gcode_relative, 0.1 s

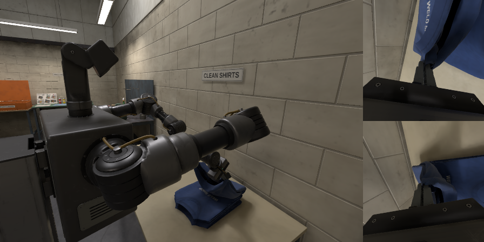R 639 -149 231, 64 -4 -76, -76 5 -64, 3. L 652 75 232, 64 -4 -76, -76 4 -64, 4. Base. Camera -49 -565 722, 65 72 -24, 75 -66 2

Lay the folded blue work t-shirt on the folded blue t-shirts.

T1 G91 G1 X-9.3 Y1.2 Z-10.0 A-0.2 B-0.4 C0.0 S2.6
T2 G91 G1 X-9.3 Y0.9 Z-9.7 A-0.1 B-0.5 C0.0 S1.9
